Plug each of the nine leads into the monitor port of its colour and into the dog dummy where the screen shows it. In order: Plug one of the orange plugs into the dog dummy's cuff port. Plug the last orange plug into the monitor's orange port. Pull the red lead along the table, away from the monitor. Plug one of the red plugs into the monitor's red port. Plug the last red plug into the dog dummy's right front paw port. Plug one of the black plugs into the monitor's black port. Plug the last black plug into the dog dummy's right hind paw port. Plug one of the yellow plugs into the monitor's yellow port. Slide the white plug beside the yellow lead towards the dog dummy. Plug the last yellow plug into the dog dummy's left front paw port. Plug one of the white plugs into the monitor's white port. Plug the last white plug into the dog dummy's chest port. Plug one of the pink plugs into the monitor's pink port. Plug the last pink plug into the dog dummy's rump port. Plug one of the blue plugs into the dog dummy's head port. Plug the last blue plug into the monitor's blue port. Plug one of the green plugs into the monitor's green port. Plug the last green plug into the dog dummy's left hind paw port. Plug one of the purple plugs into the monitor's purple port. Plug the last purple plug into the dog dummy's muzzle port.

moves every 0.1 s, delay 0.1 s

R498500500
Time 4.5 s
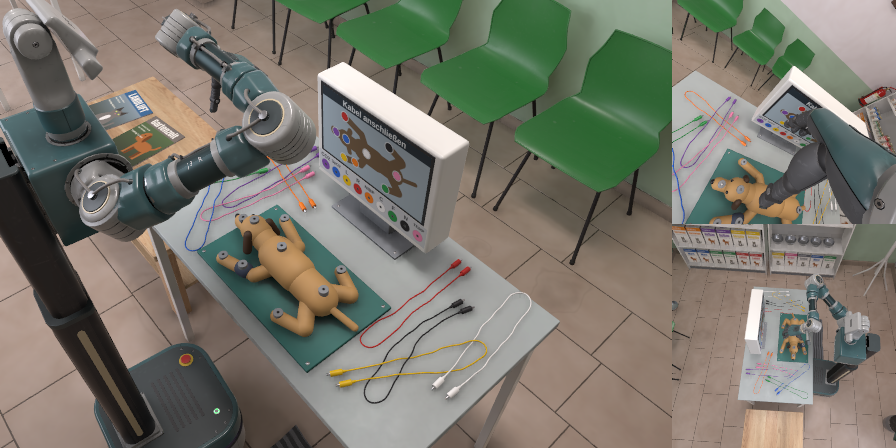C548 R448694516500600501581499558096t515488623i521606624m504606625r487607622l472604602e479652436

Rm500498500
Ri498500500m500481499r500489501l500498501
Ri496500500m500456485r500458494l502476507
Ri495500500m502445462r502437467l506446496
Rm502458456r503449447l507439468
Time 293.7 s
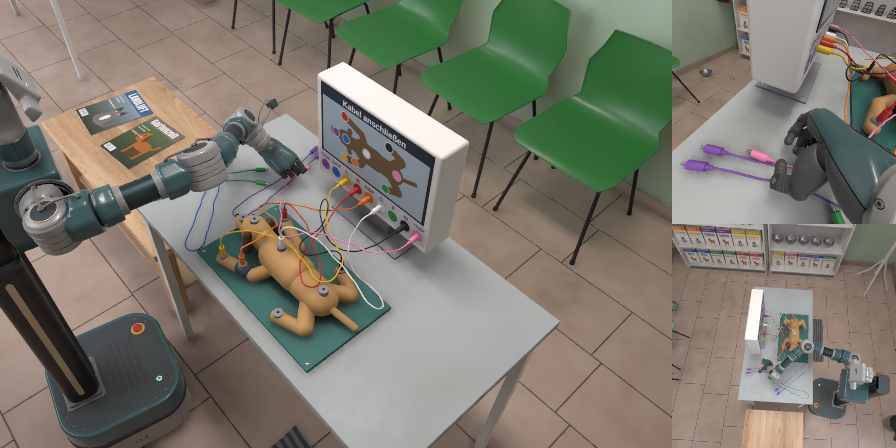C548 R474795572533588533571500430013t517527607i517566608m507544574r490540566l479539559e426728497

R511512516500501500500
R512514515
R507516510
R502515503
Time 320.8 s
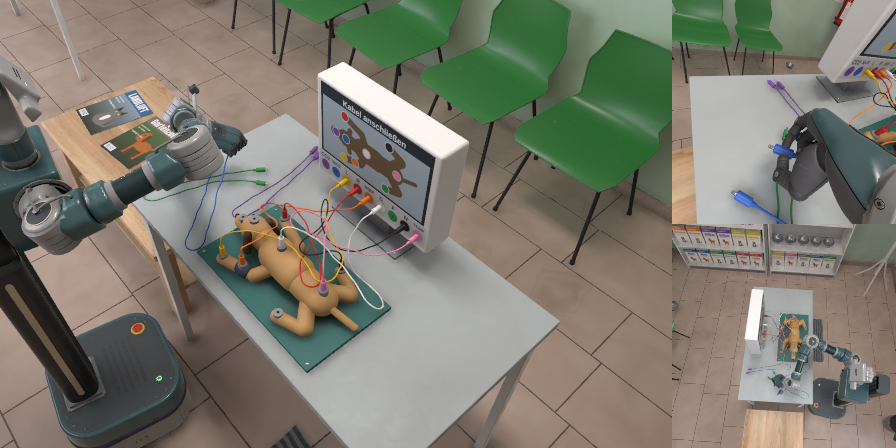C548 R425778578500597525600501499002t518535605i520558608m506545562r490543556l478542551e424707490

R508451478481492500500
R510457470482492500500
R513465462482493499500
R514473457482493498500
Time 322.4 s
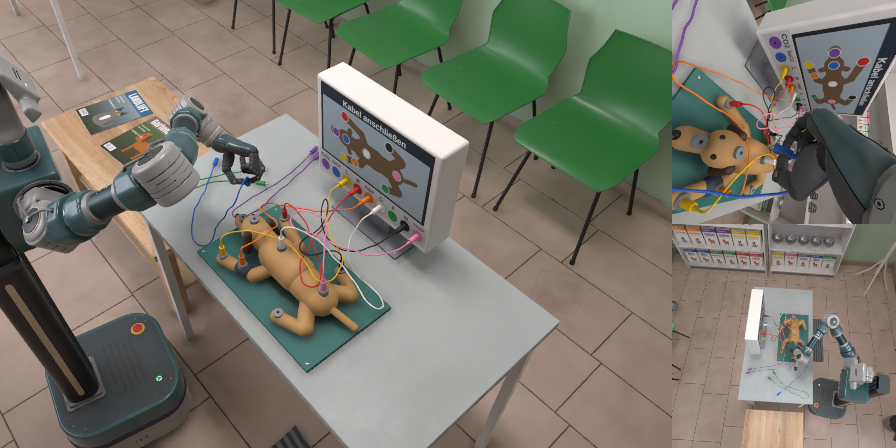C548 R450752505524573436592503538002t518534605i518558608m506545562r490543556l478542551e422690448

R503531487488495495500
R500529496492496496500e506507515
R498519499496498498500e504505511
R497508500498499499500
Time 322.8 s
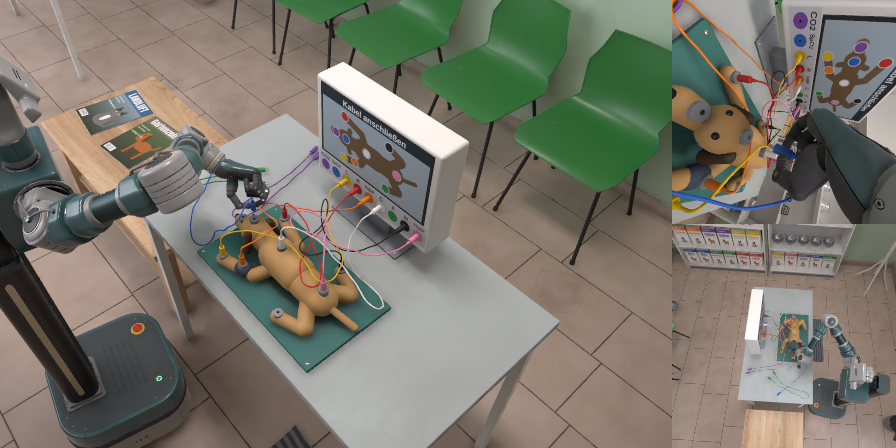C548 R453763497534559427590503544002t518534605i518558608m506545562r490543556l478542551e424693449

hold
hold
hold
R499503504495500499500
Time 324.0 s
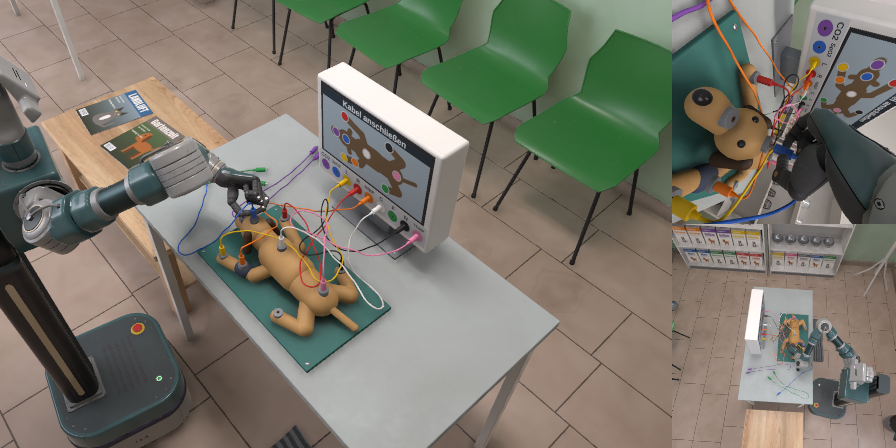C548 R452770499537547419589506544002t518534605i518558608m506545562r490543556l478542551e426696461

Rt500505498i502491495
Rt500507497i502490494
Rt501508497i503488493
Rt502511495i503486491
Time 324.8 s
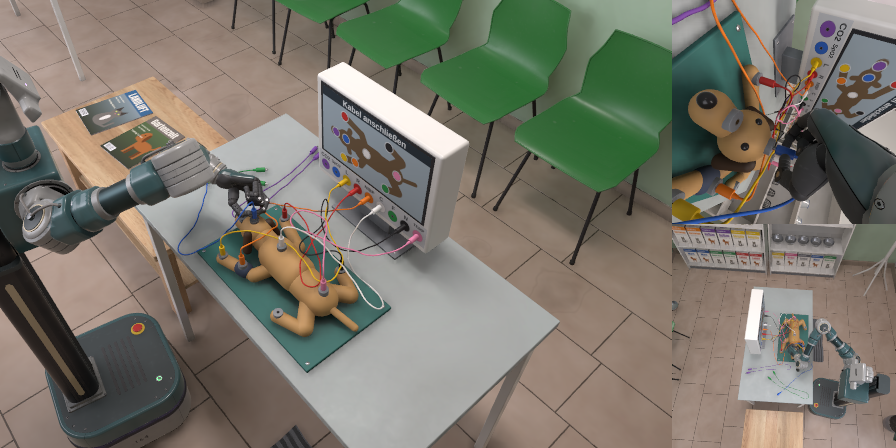C548 R452771499537546419589506544001t516536605i518558608m506545563r490543557l478542551e427697462

R497508499t506524485
Rm500500499
hold
hold
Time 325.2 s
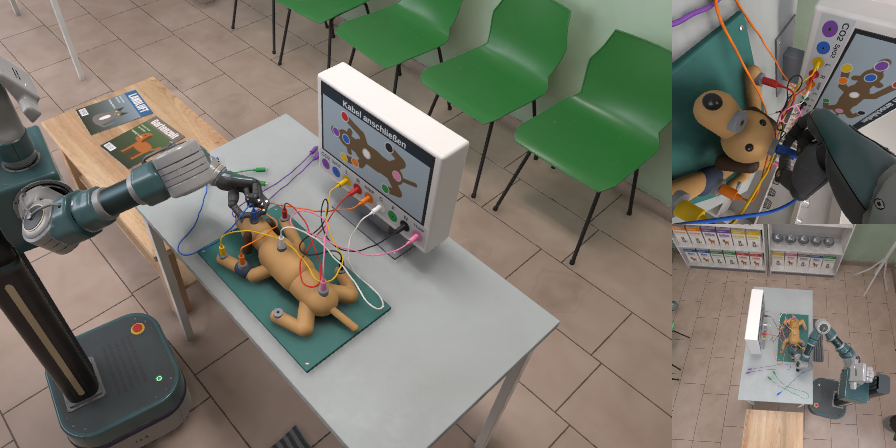C548 R452772499537546419590506544000t516536605i518558608m506545562r490543556l478542551e427698462

R498501500t506522487i506475481r500501500
R499498501t504516492i504481488
Rt501506498i501493497r500500499
Rt499500500i500501500r500499500
R499500500t499499500
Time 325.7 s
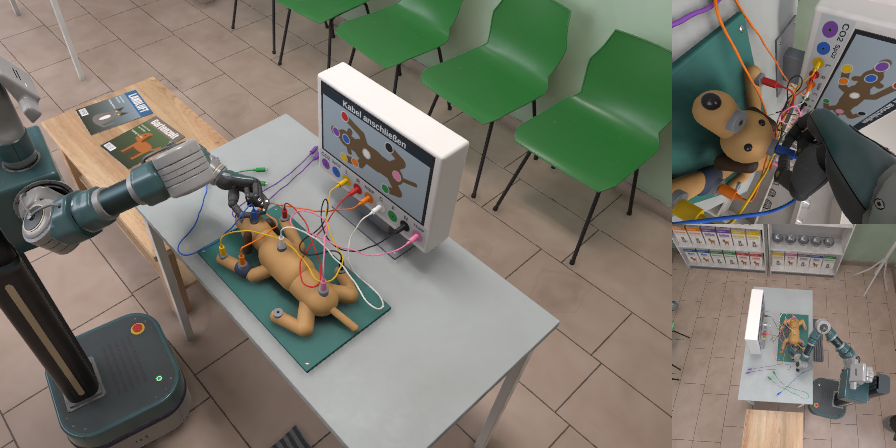C548 R452772499537546419589507544001t516535605i518558608m506545562r490543556l478542551e427698462

Rt500498499i500502499
Rt500497500i500502499
Rt500494501i499506499m500499502r500500501l500499501
Rt501492501i499507500m500499506r500499502l500500503
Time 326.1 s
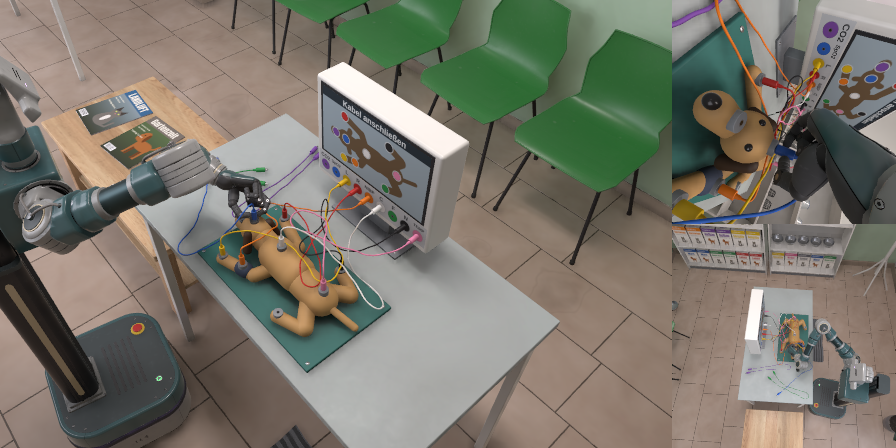C548 R452772499537546419589507544006t515532605i518561608m506545562r490542556l478542551e427698462

Rt501495501i499505500r500498506l500499504
Rt502499500m500500506r500499504l501497504
Rt501501500m500500506l501498505
Rr500500502l500500503
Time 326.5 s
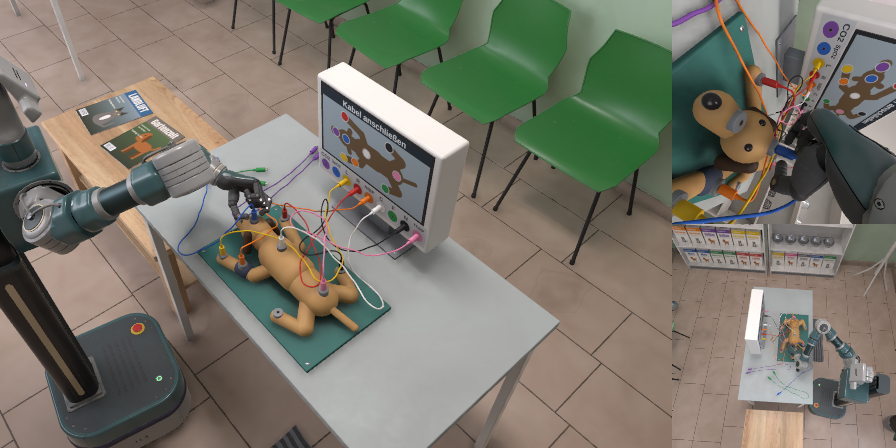C548 R452772499537546419589507544014t517527606i517567608m506544570r490541561l478539556e427698462

Rm500500504l500500503
Ri500499500m500500502r500500502
R498499502r500500502
R494495512m500500501r500500502
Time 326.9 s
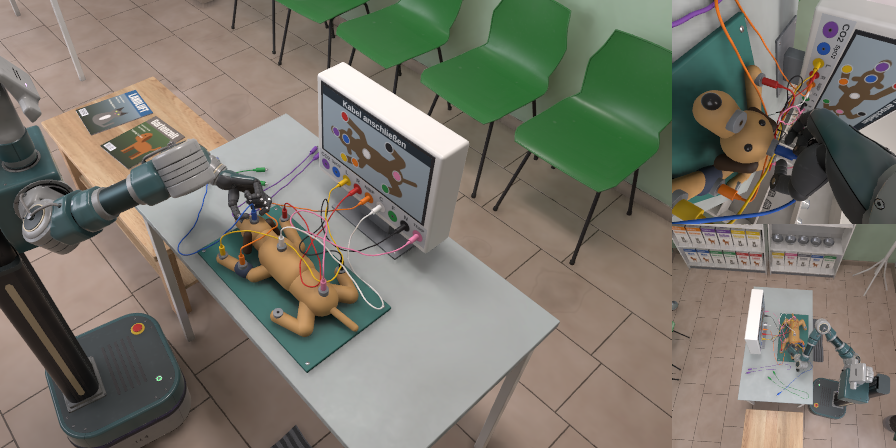C548 R452772499537546419589507544013t517527606i517567608m506544574r490541564l478539559e427697462

R489490523502501500500r500500502
R485485531507503503500r500500502
R484483532513506505500
R485482532516507506500
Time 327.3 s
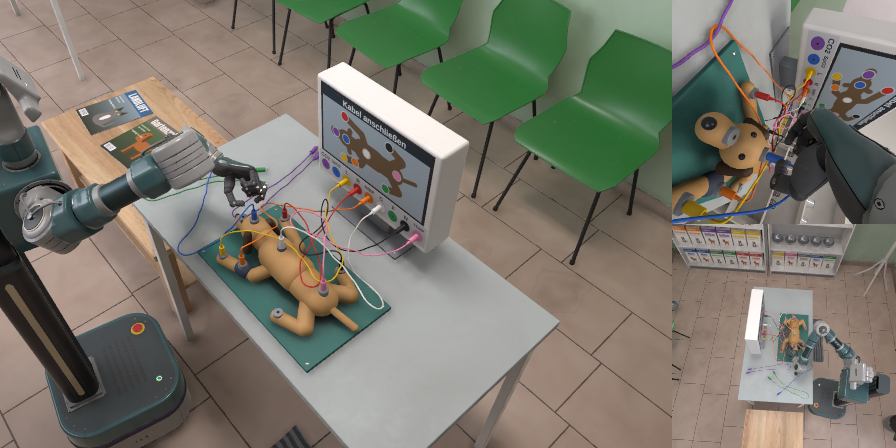C548 R447767510531555423591506541013t517527606i517566608m506544574r490540566l478539559e425696468

R484483532517508506500
R483485532517508506500e496495507
R482488533518508505500e492489510
R482492533518508505500e492491512
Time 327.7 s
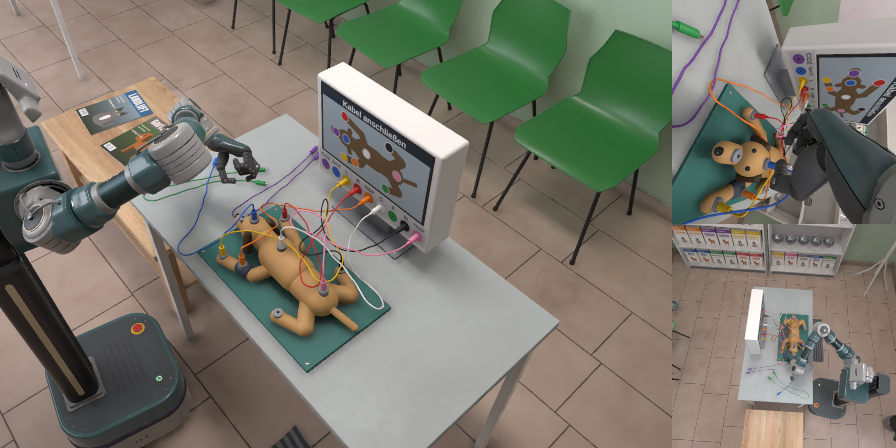C548 R441762522519572434594505533013t517527606i517566608m506544574r490540566l478539559e424695470

R482495533518508504500
R481500532517507504500
R481503532517507503500
R481505532518508503500
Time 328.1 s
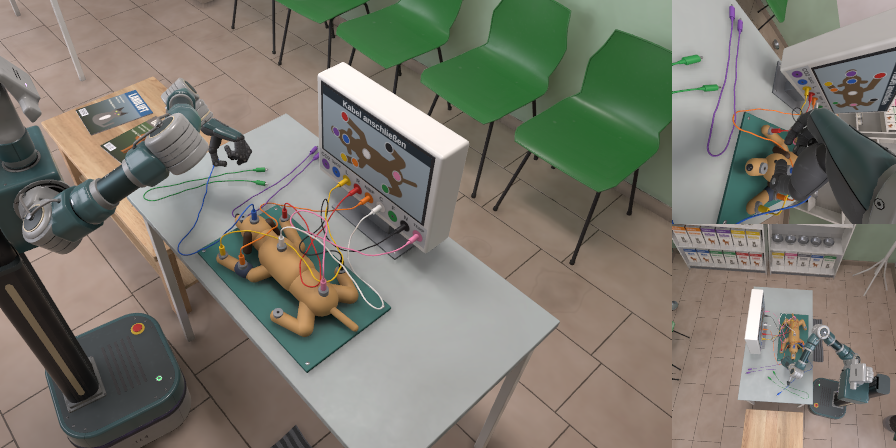C548 R433762536508588453597504524013t517527606i517566608m506544574r490540566l478539559e422693475

R480507532518508503500
R480509531518508502500
R480511530518508501500
R481512530519508501500
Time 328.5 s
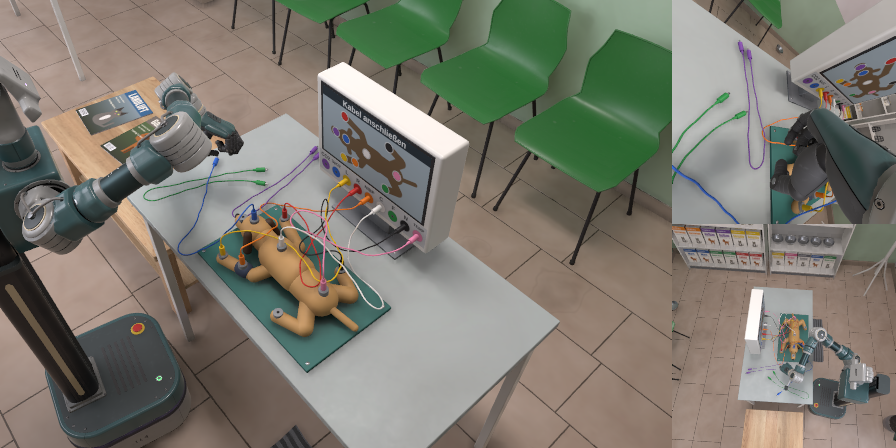C548 R425765550500597476599503513013t517527606i517566608m506544574r490540566l478539559e422696480

R480514529519507501500
R481516529518507500500e503517515
R481518528518507499500
R482522526518508499500
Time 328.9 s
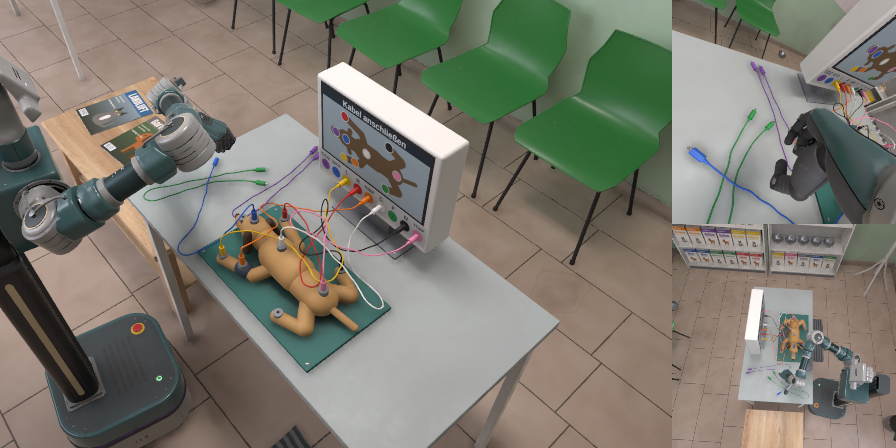C548 R418771563498600502600502503013t517527606i517566608m506544574r490540566l478539559e423701486

R483525523518508499500
R484529520518508498500
R487532516518507497500
R490532512517507497500
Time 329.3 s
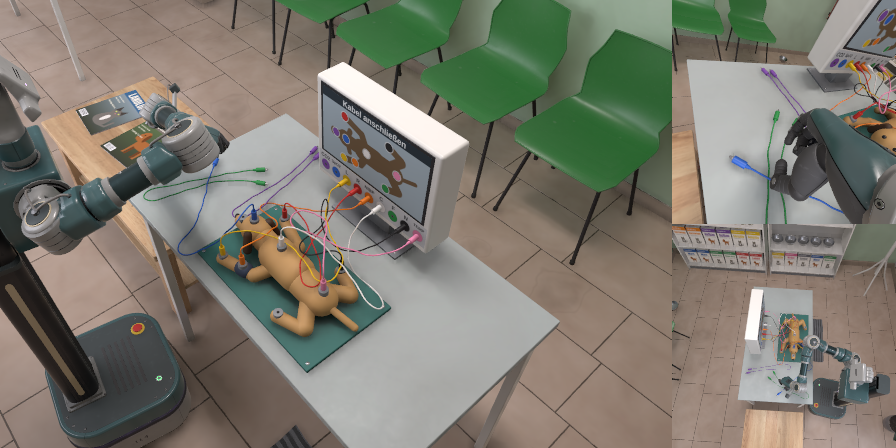C548 R411784575503595531600500491013t517527606i517566608m506544574r490540566l478539559e423711495

R492529508515506498500
R494524504511504498500
R496519501507503499500
R498511500
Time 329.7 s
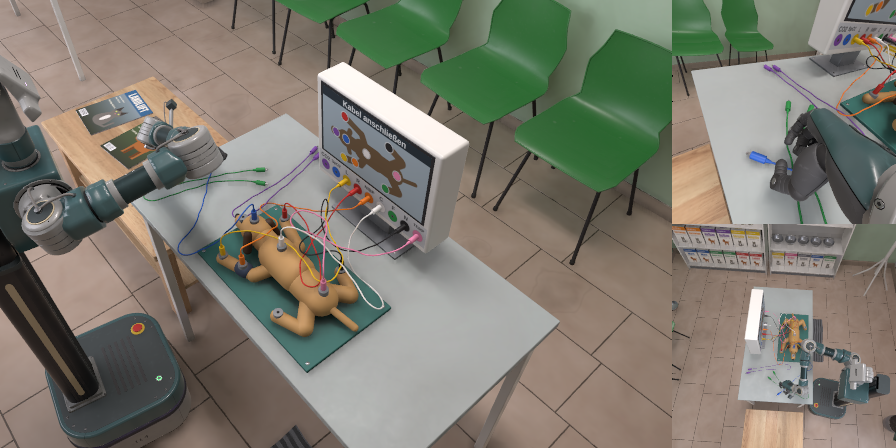C548 R409794577507589545599500485013t517527606i517566608m506544574r490540566l478539559e423718498

hold
hold
hold
R500503508
R501507516500499499500
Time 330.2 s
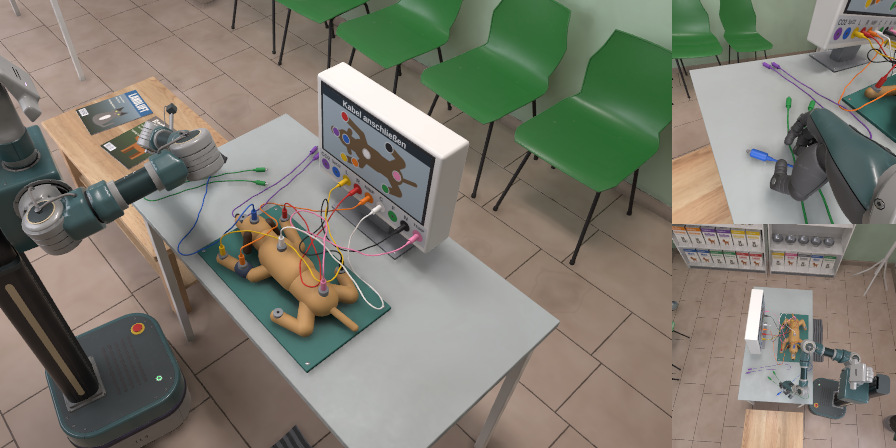C548 R409796578507588546599500484013t517527606i517566608m506544574r490540566l478539559e423721499

R501512521500498499500
R501515520500497500500
R500516513
R500515504
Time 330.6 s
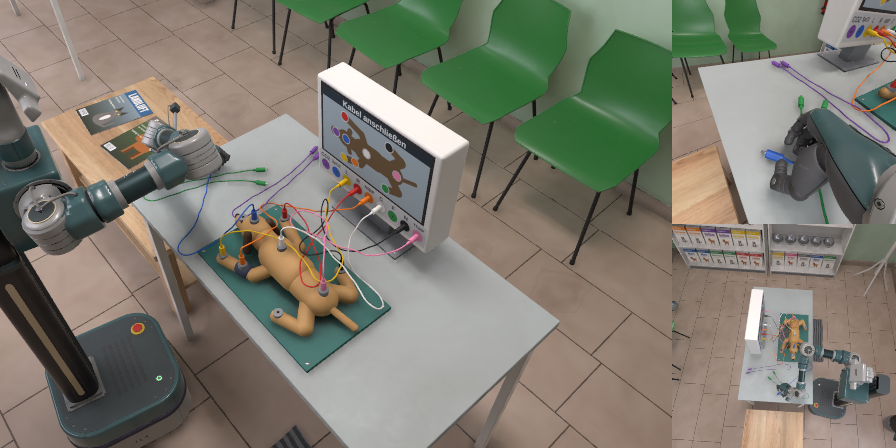C548 R410800585507588546599500486013t517527606i517566608m506544574r490540566l478539559e421724503

R499512499
R499509499
R498505500
hold
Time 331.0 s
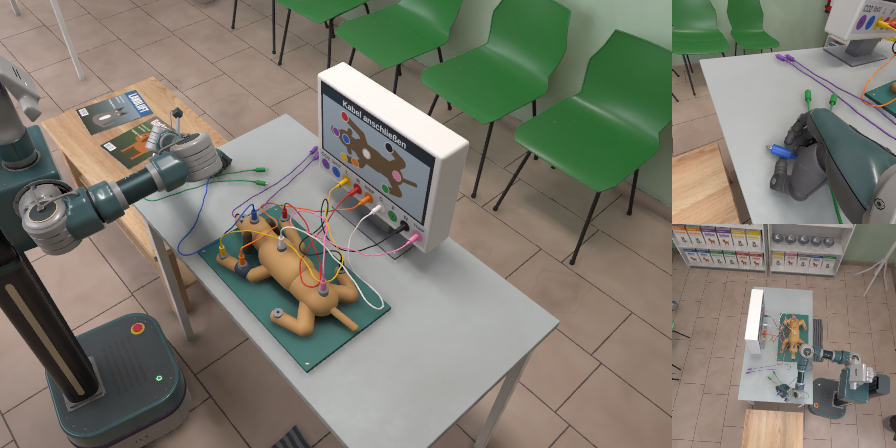C548 R410805586506588547599500487013t517527606i517566608m506544574r490540566l478539559e421728505

Rt500502501i500497500
Rt500504501i500495500
hold
Rt500504500i501495500
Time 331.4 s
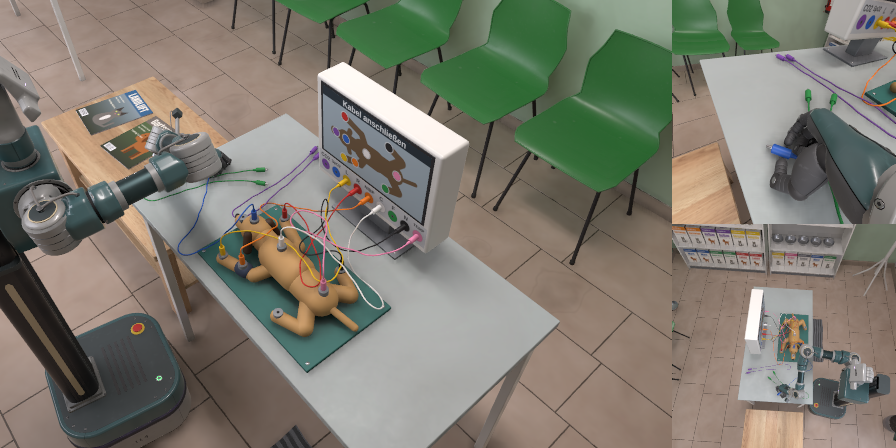C548 R410805586506588547599500487010t518529606i518564608m506544574r490540566l478539559e421728505

Ri501495500
hold
Rt499502501i500496501
Rt499501499i500498499
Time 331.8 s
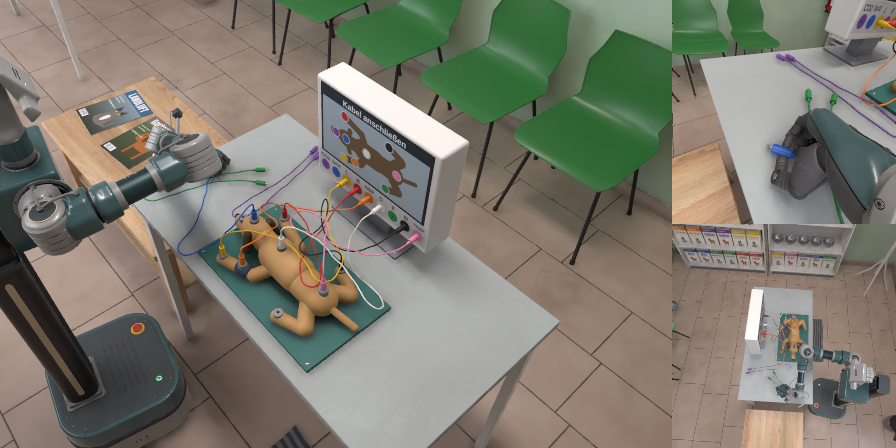C548 R410805586506588547599500487004t518532606i519559608m506544574r490540566l478539559e421728505

Rt500507497i501493496m500500497r500500497l501500498
Rt501512494i502488493
Rt501514494i503487493m500500497r500500497l501501497
Rm500500497r500500497
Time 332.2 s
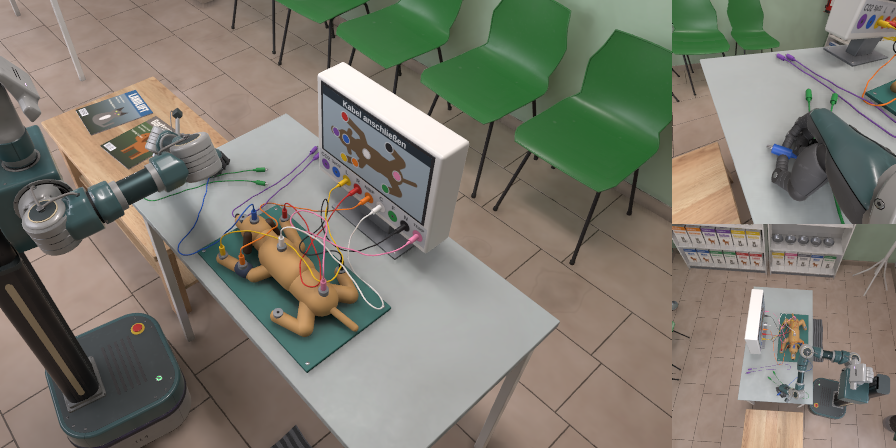C548 R410805586506588547599500487002t518534605i519557606m506544572r490540564l479539557e421728505

Ri503487493m500500497r500500497l501500498
Rm500500497r500500497l500500498
Rt501513493m500500497r500500497l500500498
R499501499
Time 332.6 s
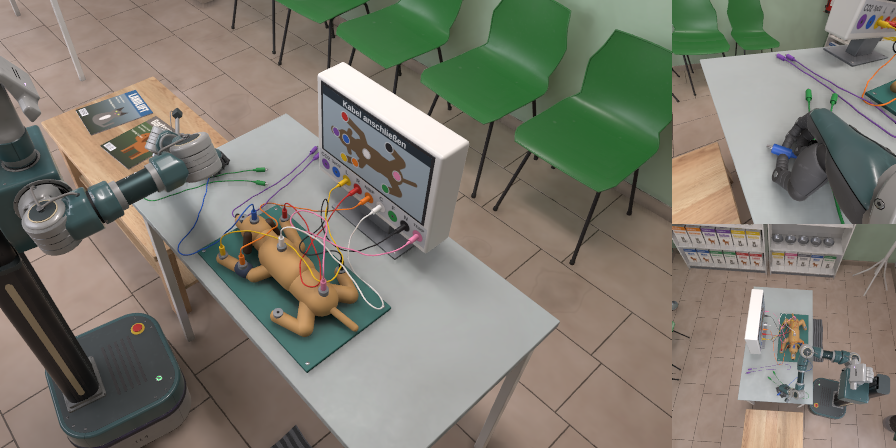C548 R410805586506588547599500487001t518534605i519557607m506544568r490540560l479540554e421728505

R499497499m500500497r500501497l500501498
R500491499
R501482499t501511495i503488494m500500497l500501498
R501475499501501499500t500507497i501492496r499501498
R504462497501504498500t500505498i501494497m500501498l500501499
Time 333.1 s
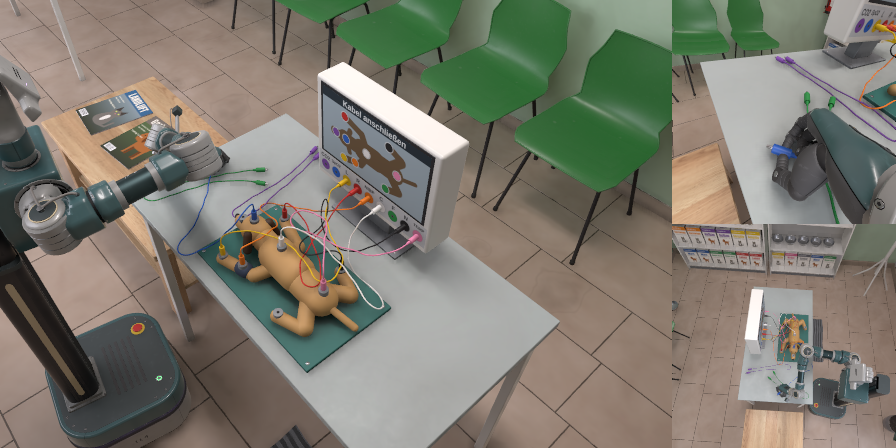C548 R410801586506588546599500487001t518534606i518557607m507544564r490541557l478541552e421724503

R507451495500507497500r499501499l500501499
R510444493500508496500t501506497i502493496r500502499
R512445491501508496500t501508496i502491495
R519450487501508496500t501507496i502492496
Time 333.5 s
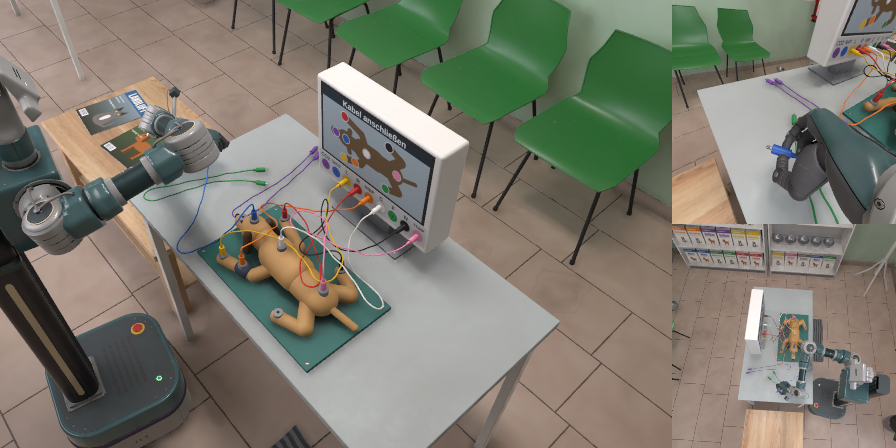C548 R413783584513588546598496479002t518534606i519557608m506545563r490542556l478542551e421715501

R527456482500509496500t500505497i500494497
R535465477500509496500
R540473474500509496500
R544482472500508496500
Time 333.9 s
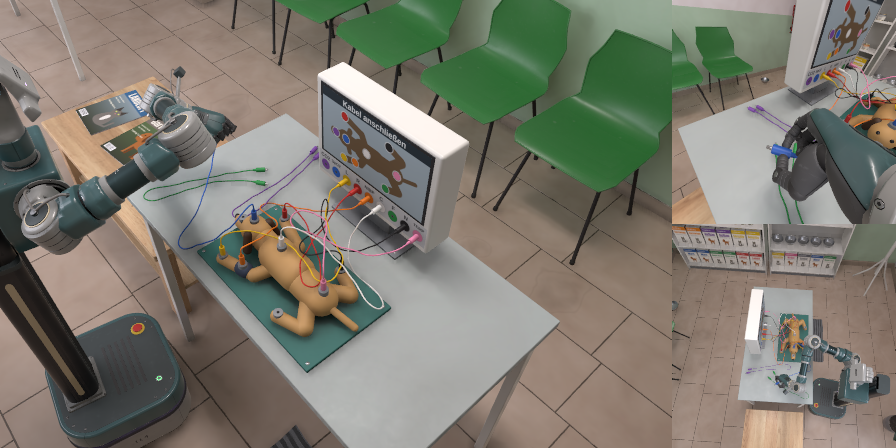C548 R427764575525586545593491466002t518534606i518557608m506545563r490543555l478542551e423704488

R545487471500508496500
R546492470500508496500
R546495470499509496500
R546498471499509496500
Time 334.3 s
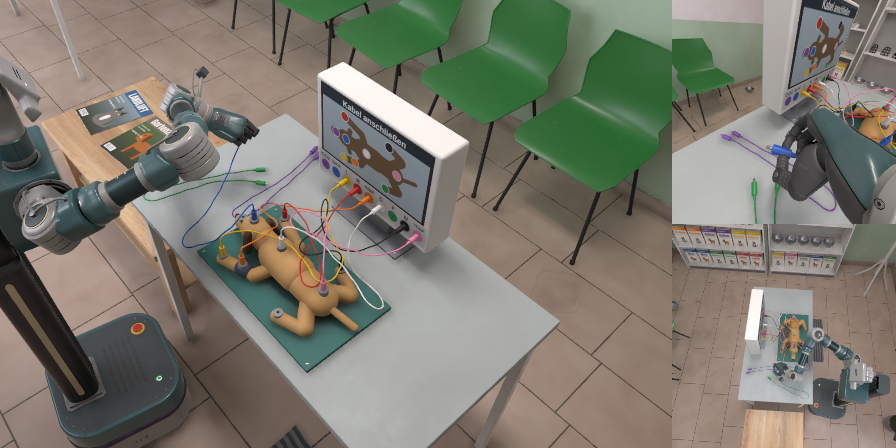C548 R447759563534584541588486455002t518534606i518557608m506545563r490543555l478542551e427703476

R546500471499509496500
R546501470500508496500e505503479
R546501470499508496500
R546502470499508496500
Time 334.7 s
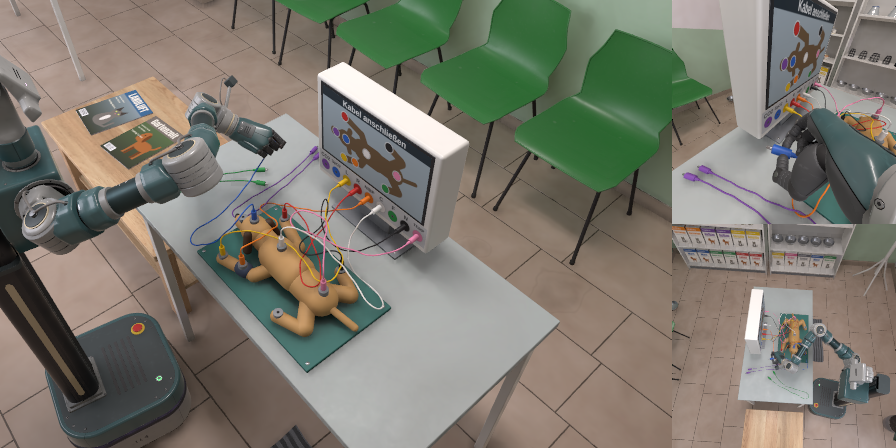C548 R464759552542583536582482446002t518534606i518557608m506545563r490543555l478542551e429704469

R546505471499509496500
R545509471499509496500
R541515474499508496500t501506497i501493496
R530525484499508496500i501493497
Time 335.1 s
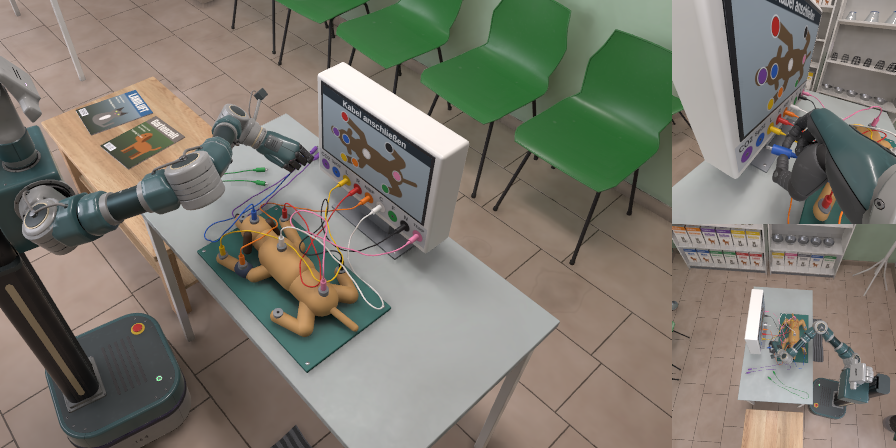C548 R487762538551581529573477436002t518534606i518557608m506545563r490543555l478542551e431708462

R518533496499507496500i501493496
R510531505499505497500t501508496i502491495
R507523506499503498500t501505497i501493496
R503511504i501494497
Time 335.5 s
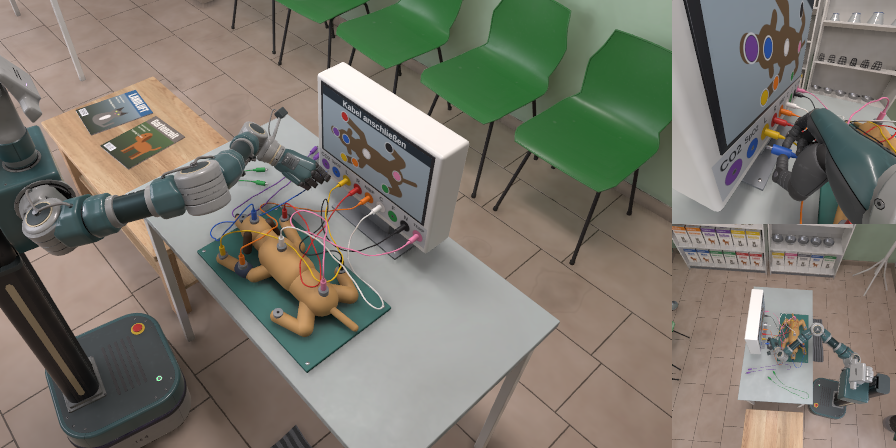C548 R495773536556579523566473430002t518534606i518557607m506545563r490543555l478542551e433715466

R500503501
hold
hold
hold
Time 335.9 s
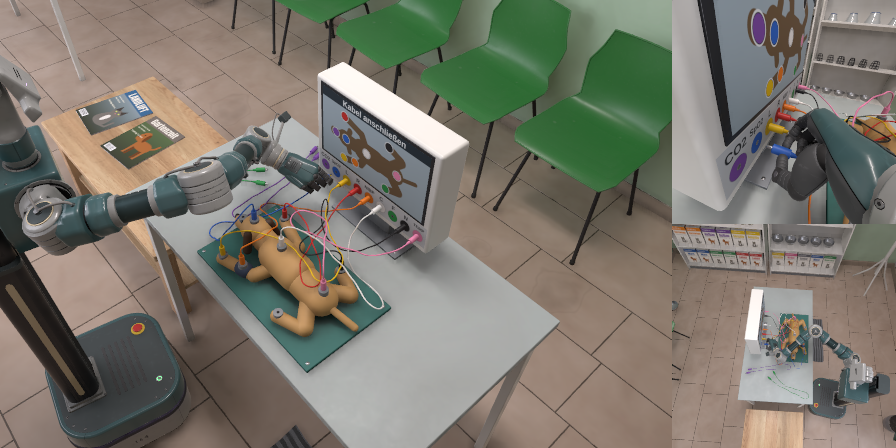C548 R496776536557579522565472430002t518534606i518557608m506545563r490543555l478542551e433717469

hold
R502499503498501502500
R505499505497502504500
R506499506497502503500
R504499505498501502500
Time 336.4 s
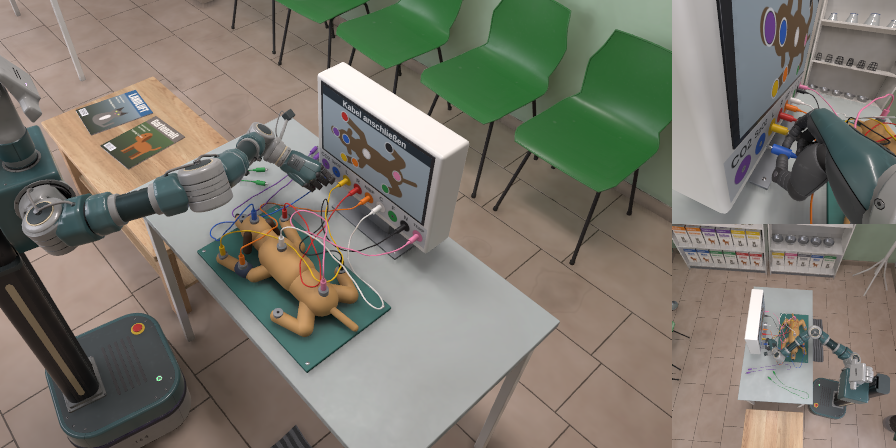C548 R498776538555581519565473429002t518534606i518557608m506545563r490543555l478542551e433717471

R502499504
R502499503
R502499502
R501499503
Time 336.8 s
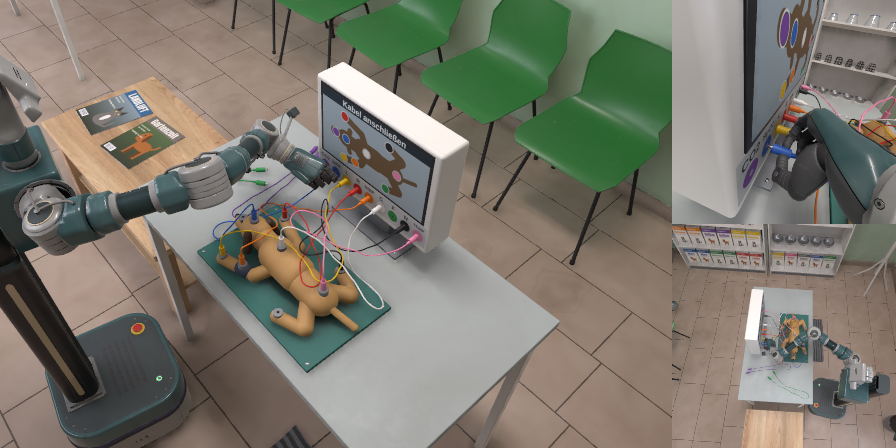C548 R500776539554582518565473429002t518534606i518557608m506545563r490543555l478542551e432718474

R500499504t500506497i501493496
R500498504t501507496i502491495
R500498504t501509496i502490495
R500499505t502510495i502489494
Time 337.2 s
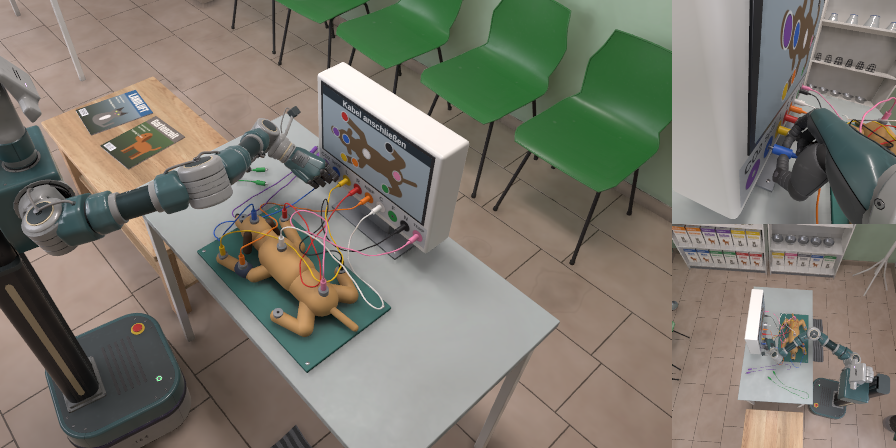C548 R500776539554582518565473429002t518534606i519557607m506545563r490543555l478542551e432718474

Rt502512494i502487493
Rt503513493i503486492
Rt502513494
hold
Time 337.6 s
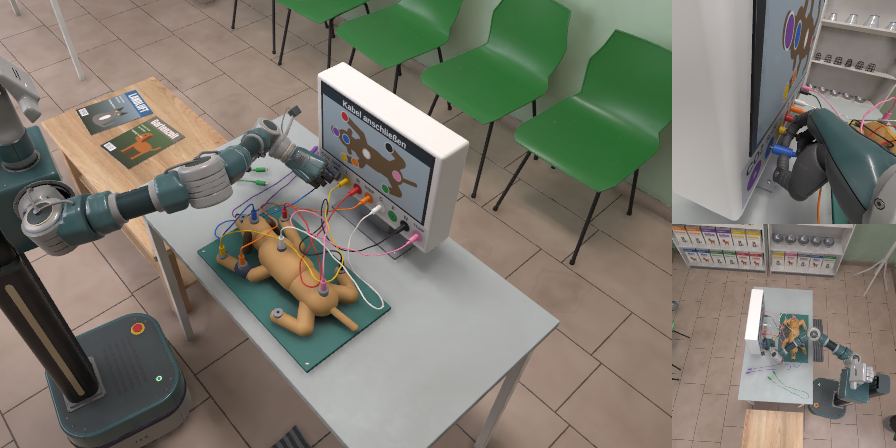C548 R500776540554582518565473429002t517535605i520558608m506545563r490543555l478542551e432718475

Rt503514493i503485490
R500499504t504521487i505478484r500500501l500500501
R500499506t504524485i506476481
R502499508t504525484i506475480
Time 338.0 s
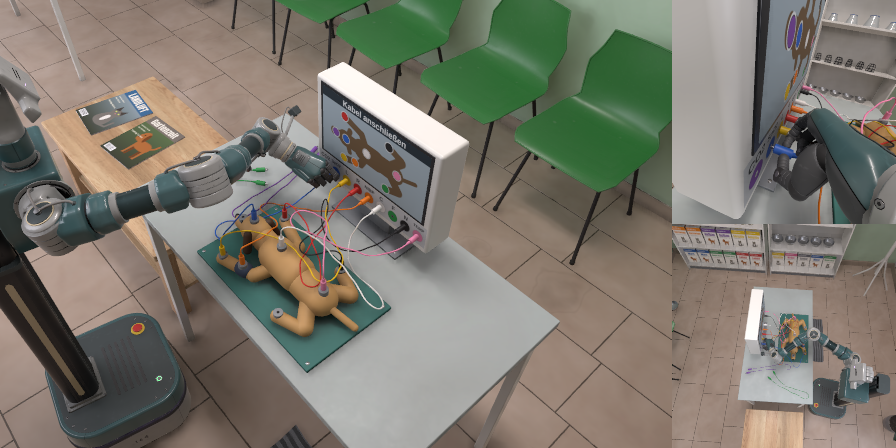C548 R500776540554582517565473429001t517535605i518558608m506545563r490543556l478542551e432718475

R503498510t505525484l501500500
R503498509r500500499
R502498509t505524484i506475481
R500498506500499499500
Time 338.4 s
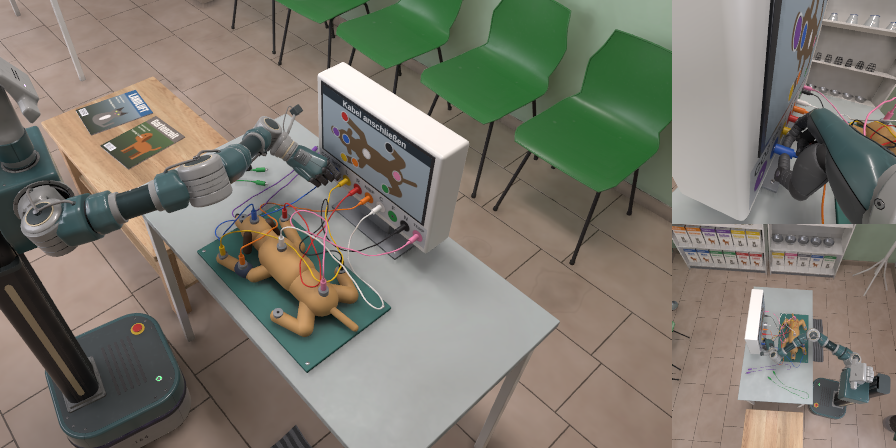C548 R501776541554582517565473429000t516536605i518558608m506545563r490543556l478542551e432719477

R500498506
hold
R499499504t505521487i506477484
R498500501t504519489i505479486
R497500500t502510495i502488494
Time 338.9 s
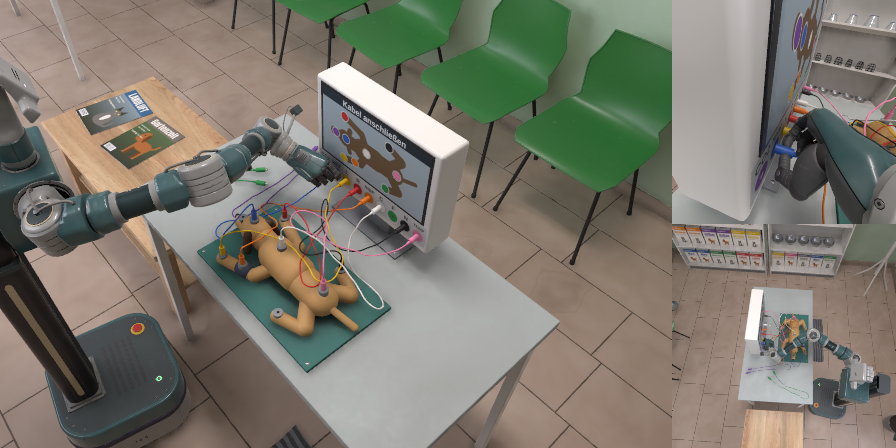C548 R501776541555582518565472429000t516536605i518558608m506545563r490543556l478542551e432719477

R498500501t499500500i500499500
Rt499499500i500501500
Rt500498500i500501500
Rt500498500i500501499
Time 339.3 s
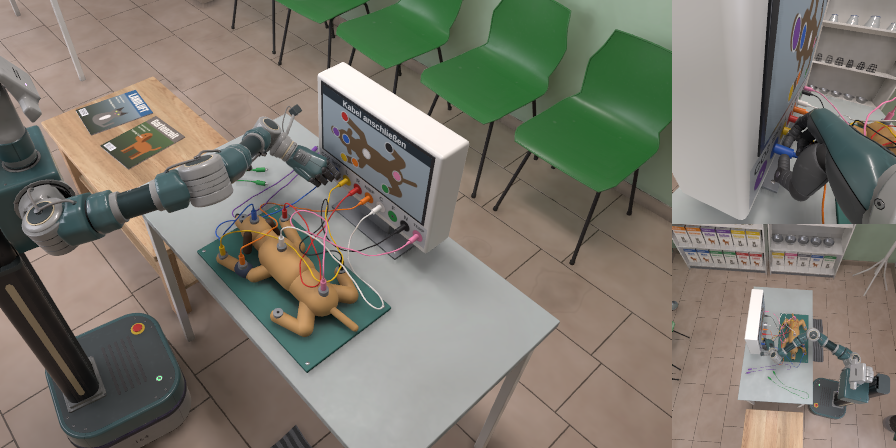C548 R501775541555582518565472429003t516535606i518560609m506545563r490543556l478542551e432719476

Rt500497500i500501500
Rt500494501i499506499m500499504r500498504l500498502
Rt501495501i499506500m500499506l500499503
Ri499505499m500500507r500498507l501498505
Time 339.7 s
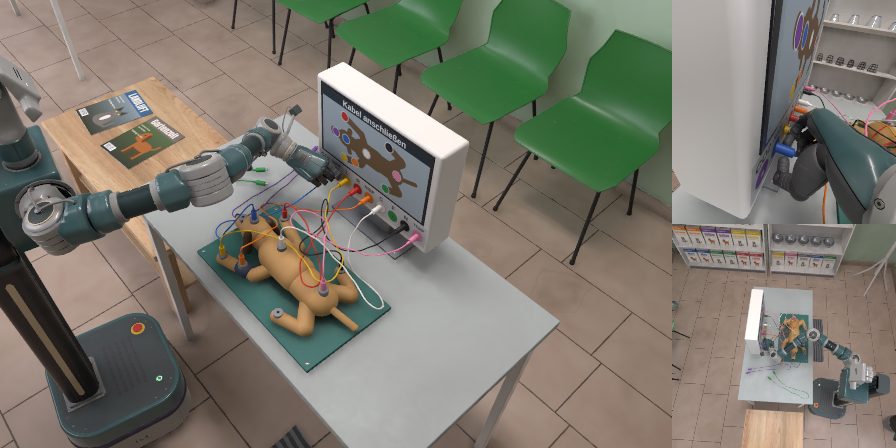C548 R501776542554582518565472429007t516531606i518563608m507545563r490543556l478542552e432719476

Ri500501500m500500506l500499504
Ri500499500m500500505
Rm500499504r500500502l500500502
Rr500500502
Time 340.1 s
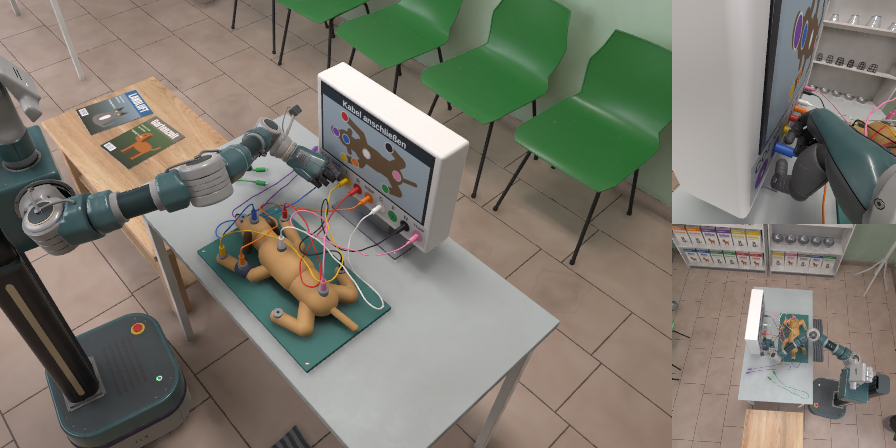C548 R501776541554582518565472429012t517528606i517566608m507543573r490541564l478540557e432719476

Rr500500502l500500502
R499500500m499501502r500500502
Rl500500501
R499501500
Rl501499501
hold
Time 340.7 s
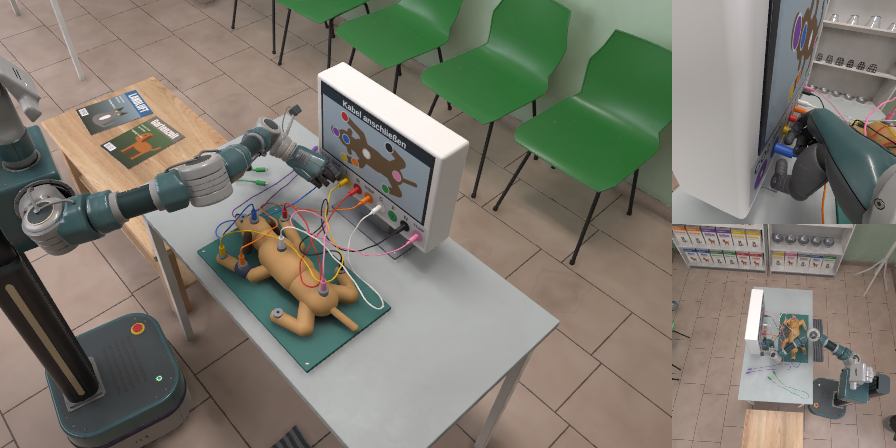C548 R501776541554582518565472429012t517528606i517566608m506543574r490541566l479539560e432719476

hold
R492490498m500501502
R485477496501502500500
R477463499502507501500m501500501
R472459505502513503500t500499500m500500499
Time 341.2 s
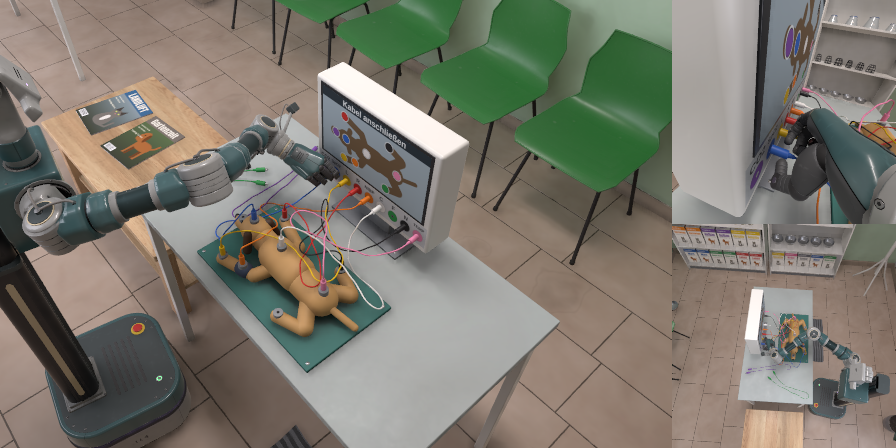C548 R498770540555582517564473428012t517528606i517567608m506544575r490540566l479539560e431714474

R462468515503516504500
R454482521503517503500
R449492524503517503500
R448496524503517503500e483497540
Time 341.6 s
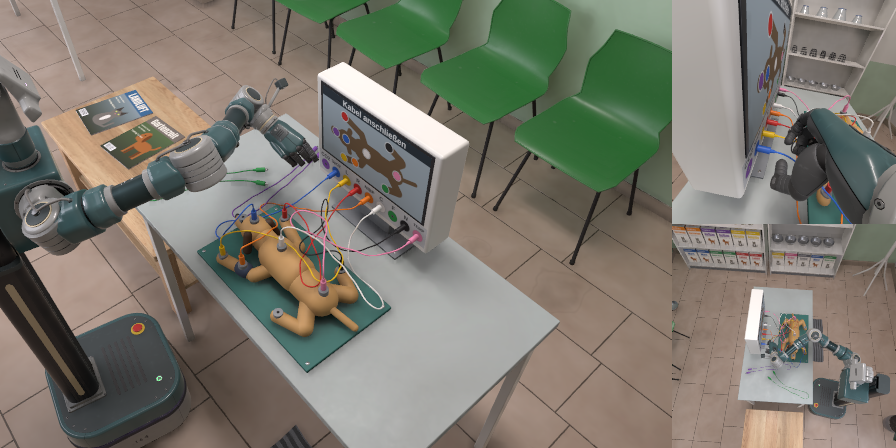C548 R484759544554584510550479416013t517527606i517566608m506544574r490540566l479539560e428710482

R448500523504517503500e477489541
R449503523504517502500e474490541
R450509523504517502500e476500539
R452517522504517502500e478509537
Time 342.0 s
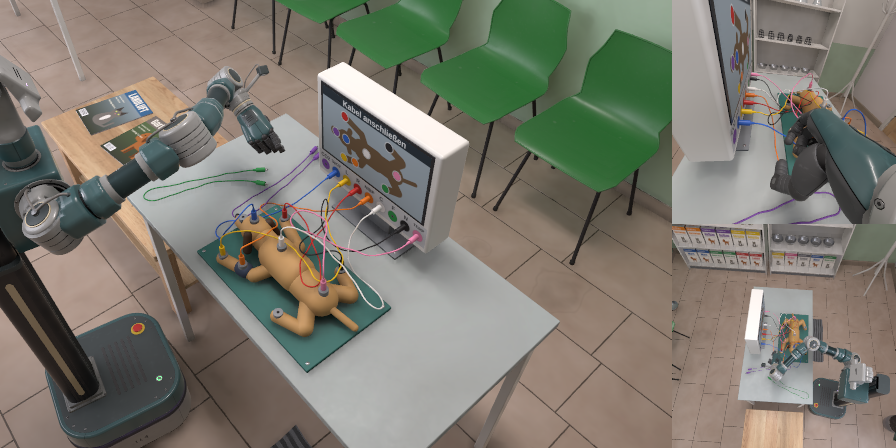C548 R463759554552586502529485405013t517527606i517566608m506544574r490540566l479539560e419707498

R458528518505517502500e481514533
R465536515505517502500e485523530
R473544512505517502500e490533525
R480549509505516501500
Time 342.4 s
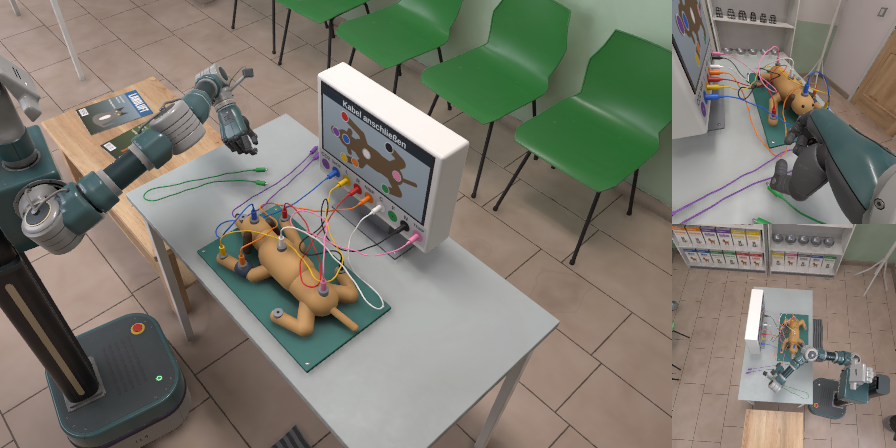C548 R444772562549587495502493400013t517527606i517566608m506544574r490540566l479539560e411716514

R486547506504515500500
R489541504504513500500e496537510
R492532502503509500500e498532506
R495524501502506500500e497524505
